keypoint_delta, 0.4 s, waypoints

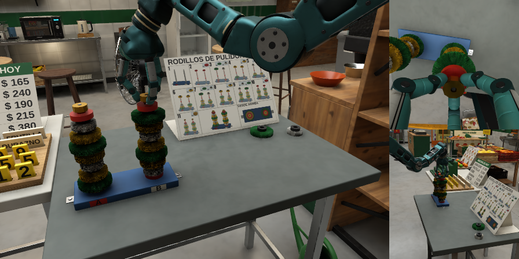R -119 206 632, 0 100 -1, 100 0 -2, 24, tips 0 -20 151, 17 10 151, -18 11 151. Base. Camera 452, -1 42 91, 100 2 0

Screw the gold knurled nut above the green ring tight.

R501498499496499517499499484t500498500i502501501m498501500 B500500500
